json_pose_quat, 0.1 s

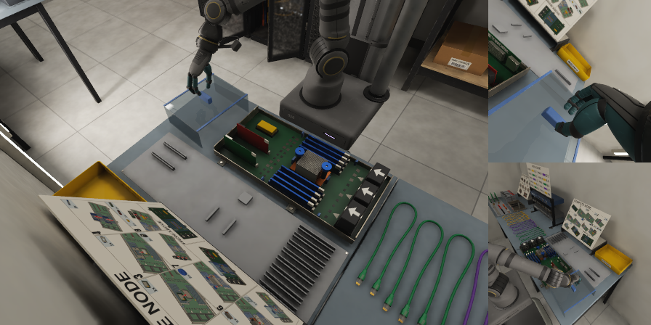R 389 -245 120, 0 0 -100, 100 -8 0, 27, tips 12 19 105, 17 59 105, 4 59 106. Base. Camera 822 309 684, -42 -40 -81, -63 77 -5
{"arm": {"position": [0.389, -0.245, 0.120], "rotation": [0.002, 0.736, 0.677, -0.001], "gripper": 0.027, "thumb": [0.012, 0.019, 0.105], "index": [0.017, 0.059, 0.105], "middle": [0.004, 0.059, 0.106]}, "base": [0.000, 0.000, 0.000]}

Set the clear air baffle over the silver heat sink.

{"arm": {"position": [0.389, -0.243, 0.112], "rotation": [-0.002, 0.739, 0.674, 0.000], "thumb": [0.012, 0.020, 0.105], "index": [0.018, 0.058, 0.106], "middle": [0.003, 0.059, 0.106]}}
